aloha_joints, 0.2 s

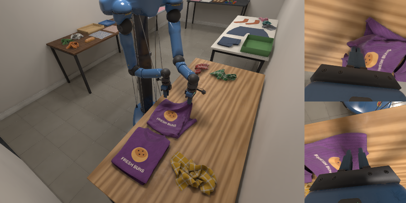R joints -30 -1 110 0 -105 1, 386 -40 910, 5 2 -100, -48 88 0, 22. L joints -18 29 73 0 -102 -136, 580 53 937, 0 0 -100, 44 -90 -1, 2. Torso joints 767. Base. Camera 1231 -617 1798, -65 34 -68, 49 87 -4
[-0.316, 0.507, 1.270, -0.003, -1.782, -2.369, 0.02, -0.523, -0.025, 1.917, -0.002, -1.839, 0.021, 0.23, 0.767, 0.000, 0.000, 0.000]

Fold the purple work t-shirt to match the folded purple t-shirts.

[-0.316, 0.507, 1.270, -0.003, -1.782, -2.368, 0.00, -0.544, -0.016, 1.845, 0.002, -1.783, 0.052, 0.53, 0.767, 0.000, 0.000, 0.000]
